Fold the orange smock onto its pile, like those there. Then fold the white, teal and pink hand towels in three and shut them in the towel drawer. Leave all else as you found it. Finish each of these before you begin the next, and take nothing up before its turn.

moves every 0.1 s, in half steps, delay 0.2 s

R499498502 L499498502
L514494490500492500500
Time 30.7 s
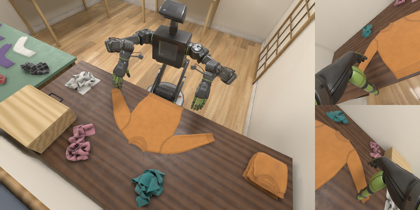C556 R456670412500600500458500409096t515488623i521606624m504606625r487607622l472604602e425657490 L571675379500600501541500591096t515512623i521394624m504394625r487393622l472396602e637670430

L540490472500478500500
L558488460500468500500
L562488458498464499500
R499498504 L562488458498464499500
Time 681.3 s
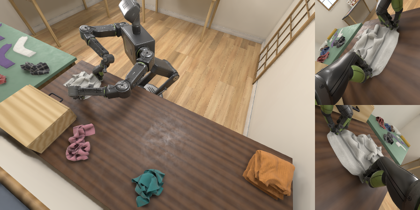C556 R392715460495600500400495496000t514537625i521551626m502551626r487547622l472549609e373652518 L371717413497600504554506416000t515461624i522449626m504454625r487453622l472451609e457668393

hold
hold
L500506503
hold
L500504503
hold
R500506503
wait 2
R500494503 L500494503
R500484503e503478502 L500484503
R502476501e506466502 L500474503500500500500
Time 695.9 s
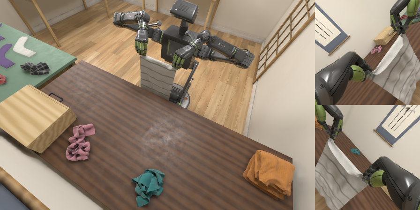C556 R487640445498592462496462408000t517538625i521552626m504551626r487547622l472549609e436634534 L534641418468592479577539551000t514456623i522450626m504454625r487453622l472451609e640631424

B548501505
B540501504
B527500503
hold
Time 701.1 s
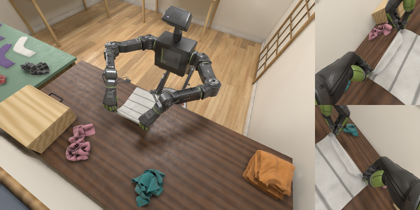C556 R443690369500599486496486401000t517538625i521552626m504550626r487547622l472549609e429655475 L491691343488599493583514554000t514456623i522450626m504454626r487453622l472451609e588649386

L503498500
hold
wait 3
R495500494 L494500491498500499500
R489502485502502501500 L486502478498502499500
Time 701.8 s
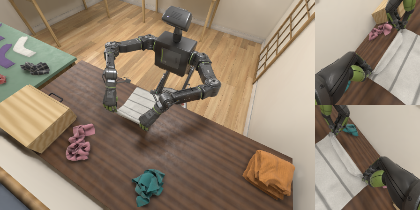C556 R443690369500599486496486401000t517538625i521552626m504550626r487547622l472549609e429655475 L491691342488599493583514555000t514456623i522450626m504454626r487453622l472451609e588649386

R487504481502504501500 L483504473
R487504481 L483504473500502500500
R487502481500502500500 L484502474
R488502482500502500500 L484502474
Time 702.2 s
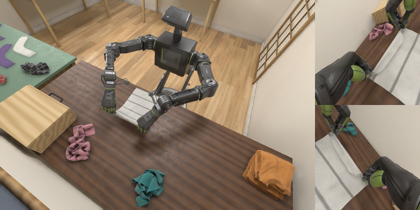C556 R441691366499599487495487401000t517538625i521552626m504550626r487547622l472549609e431655472 L488691338489599492583514554000t514456623i522450626m504454626r487453622l472451609e584651386

R488502482499504502500 L483502473500502500500
R488502482 L483504476
R493502490 L490500486497502500500
hold
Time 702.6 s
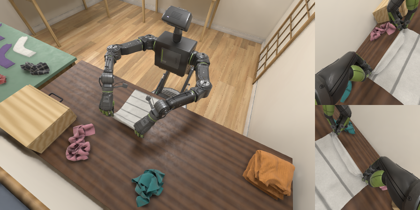C556 R439692362499599487493487401000t517538625i521552626m504550626r487547622l472549609e434656468 L485693332489599493584513552000t514456623i522450626m504454626r487453622l472451609e575654387

Lm501512492
hold
hold
hold
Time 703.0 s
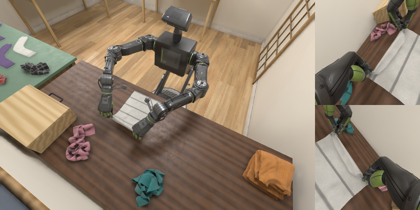C556 R438692360499599486492486401000t517538625i521552626m504550626r487547622l472549609e435657466 L483693330488599492585514551000t514456623i522450626m504454626r487453622l472451609e573655387

hold
R502496501
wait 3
R501506506500498500500 L506506509500496500500e504492498
R501514506500494500500e498504503 L510514517500494500500e518496496
R501516508500494500500 L510516520502492501500e521500495
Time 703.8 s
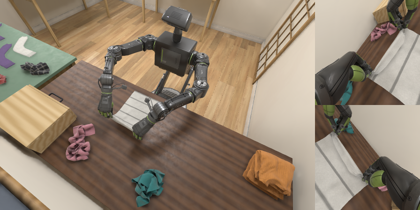C556 R438692360498599486492486401000t517538625i521552626m504550626r487547622l472549609e435656466 L483693330488599492585514552000t514456623i522450626m504454626r487453622l472451609e573655387

R503510510498494499500 L512514521502492501500
R508508516 L514508525
R511502523497498500500 L518502530499500502500
R515496528 L518496533
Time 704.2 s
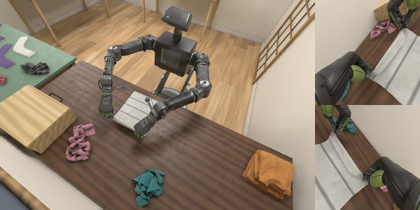C556 R438696362500599486497486401000t517538625i521552626m504550626r487547622l472549609e433658469 L485697334488599492581514556000t514456623i522450626m504454626r487453622l472451609e580653386

R516494529497500500500 L520494534499500502500
R516496529 L518496533498500503500
R515500528496500499500 L519500531
R515502528 L519502531499500502500e529492501
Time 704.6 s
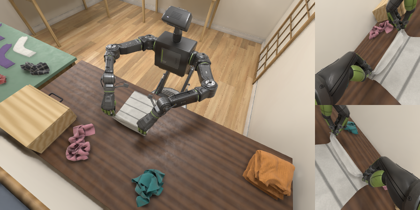C556 R441696367499599484497484401000t517538625i521552626m504551626r487547622l472549609e429658474 L489697341487599491581516556000t514456623i522450626m504454626r487453622l472451609e588652386

R515506528496500499500 L518506530498500503500e529494501
R514508525 L516508529498500503500e524500500
R514512525497500500500 L517510527498498503500e524504500
R516512526496500499500 L517512527498500503500e526504501
